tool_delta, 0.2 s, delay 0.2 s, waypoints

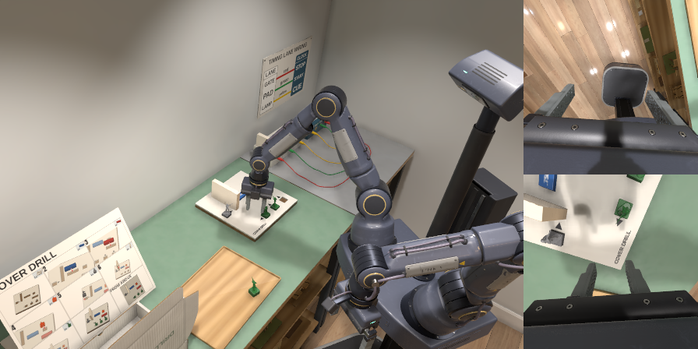R 84 1113 1281, 1 100 2, 98 0 -20, 44. L 291 915 641, 0 100 0, -42 0 91, 110. Base. Camera 1236, 6 60 80, 100 -10 0

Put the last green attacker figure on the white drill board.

R405504513501498464500 L499500500500500500500 B500500500
